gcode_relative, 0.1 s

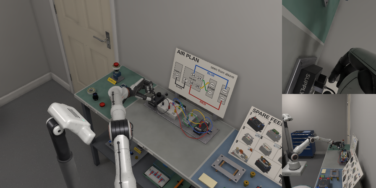R 767 448 80, 58 -72 -37, 78 63 -1, 11, tips 24 44 155, 25 90 157, 9 62 105, -14 58 92, -30 55 85. Base. Camera -298 -419 1307, 55 51 -66, 67 -74 -1

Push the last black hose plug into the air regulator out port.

G91 G1 X-6.2 Y7.0 Z7.7 A0.0 B0.0 C0.0 S10.7
